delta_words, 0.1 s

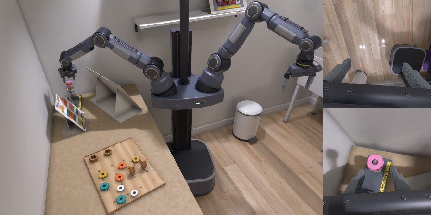R -694 730 1447, -29 87 41, 82 0 57, 56. L 644 609 1002, 0 100 0, -100 0 -8, 110. Base. Camera 1730, -3 57 82, 100 5 0

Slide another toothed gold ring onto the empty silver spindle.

R right 27 up 2 near 31 cw 8 L right 0 tipaway 0 B500500500
